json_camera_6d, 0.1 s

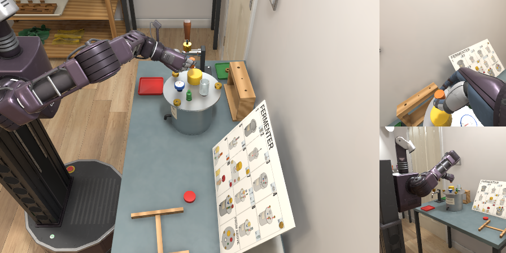R 5 -231 1093, 61 -4 79, 67 58 -48, 10, tips 13 24 104, 13 54 105, 6 38 54, -9 35 48, -18 34 44. Base. Camera 1722, 1 -65 -76
{"arm": {"position": [0.005, -0.231, 1.093], "rotation": [0.437, -0.817, -0.377, 0.665, 0.576, -0.476], "gripper": 0.010, "thumb": [0.013, 0.024, 0.104], "index": [0.013, 0.054, 0.105], "middle": [0.006, 0.038, 0.054], "ring": [-0.009, 0.035, 0.048], "little": [-0.018, 0.034, 0.044]}, "base": [0.000, 0.000, 0.000]}

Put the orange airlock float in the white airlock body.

{"arm": {"position": [0.022, -0.217, 1.076], "rotation": [0.411, -0.838, -0.359, 0.713, 0.541, -0.445], "gripper": 0.000, "thumb": [0.013, 0.031, 0.103], "index": [0.014, 0.047, 0.103], "middle": [0.006, 0.038, 0.054], "ring": [-0.009, 0.035, 0.048], "little": [-0.018, 0.034, 0.044]}, "base": [0.000, 0.000, 0.000]}
